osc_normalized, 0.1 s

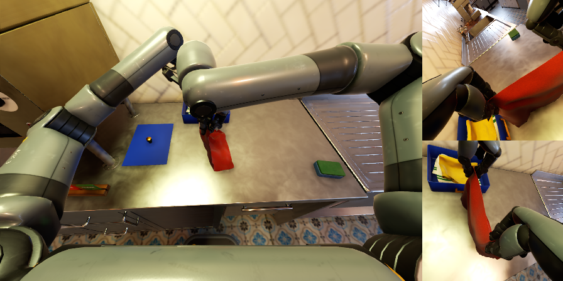R 439 17 1128, -21 24 -95, 70 -64 -31, 0, tips 17 41 124, 24 52 125, 6 48 124, -14 43 56. L 614 31 1123, 0 0 -100, -9 100 0, 0, tips 13 -39 124, 24 -49 124, 6 -49 125, -14 -43 56. Base. Head 0 52. Camera 126 -1 1466, 62 0 -78, 0 -100 0

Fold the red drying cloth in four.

[-0.005, 0.083, -0.111, 0.000, 0.000, 0.000, 1.00, 0.000, 0.000, 0.000, 0.000, 0.000, 0.000, 0.000, 0.000, 0.000, 0.000, 0.000, 0.000, 0.001, 0.084, -0.105, 0.000, 0.000, 0.000, 1.00, 0.000, 0.000, 0.000, 0.000, 0.000, 0.000, 0.000, 0.000, 0.000, 0.000, 0.000, 0.000, 0.000, 0.000, 0.000, 0.000, 0.000]
